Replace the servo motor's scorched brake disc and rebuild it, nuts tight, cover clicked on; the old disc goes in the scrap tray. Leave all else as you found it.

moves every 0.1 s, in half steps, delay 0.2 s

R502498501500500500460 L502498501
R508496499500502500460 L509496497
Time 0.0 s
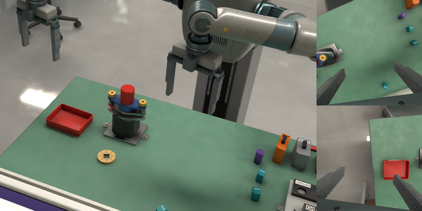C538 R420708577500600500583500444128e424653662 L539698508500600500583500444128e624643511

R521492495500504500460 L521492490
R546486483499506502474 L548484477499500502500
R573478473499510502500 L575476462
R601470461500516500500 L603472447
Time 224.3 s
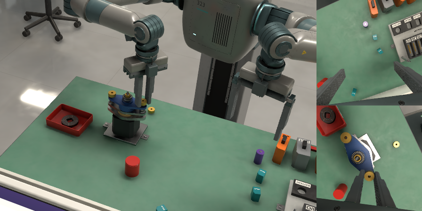C538 R507726540500600500586500551025e450669603 L581698485500600500583500444128e659652514

R500500503500594500500
R500500503500630500500e504454508
R500500503500638500500
R500500503500640500500
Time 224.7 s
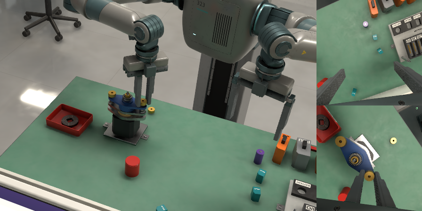C538 R507726540500600500598500519025e450663604 L581698486500600500583500444128e659652514

R500500503500640500500
R500500503500638500500
R500500503500634500500
R500500503500632500500
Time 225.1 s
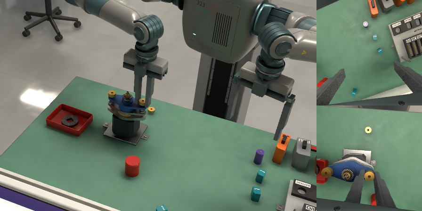C538 R507726540500600500580500439025e451659604 L581698486500600500583500444128e659652514

R500500503500634500500
R500500503500638500500
R500500503500640500500
R500500503500642500500
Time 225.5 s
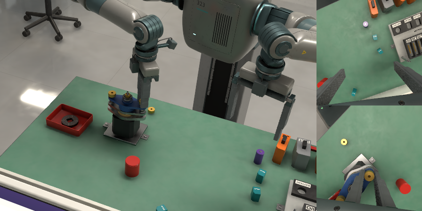C538 R507726540500600500511500401025e451656605 L581698486500600500583500444128e659652514

R500500503500642500500
R502500501500642500500
R502500501500640500500e512472501
R502500501500640500500
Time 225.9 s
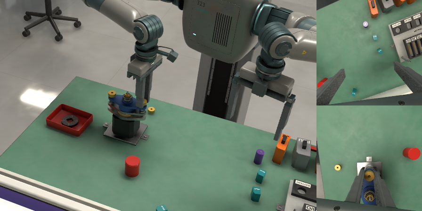C538 R507726540500600500432500427025e452652606 L581698486500600500583500444128e659652514

R500500500500640500500
R500500500500642500500e516466501
R500500500500644500500
R499500502500646500500
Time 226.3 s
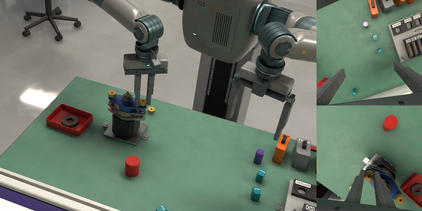C538 R507726540500600500400500503025e454646606 L581698486500600500583500444128e659652514

R499500502500648500500
R499500502500648500500e525460503
R499500502499648502500
R499500502499642502500
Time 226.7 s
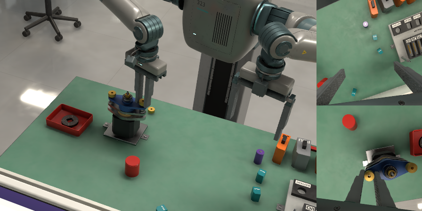C538 R507726540500600500439500580025e458639607 L581698486500600500583500444128e659652514

R499500502499602502500
R499500502500550500510
R499500502500474500508
R499500502500410500500
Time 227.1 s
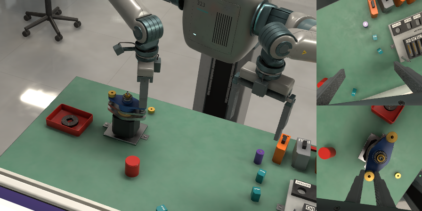C538 R507726540500600500510500600025e462632608 L581698486500600500583500444128e659652514

R499498504500370500500
R499498504500356500500
R500498503500354500500e479544492
R499498502498352499500
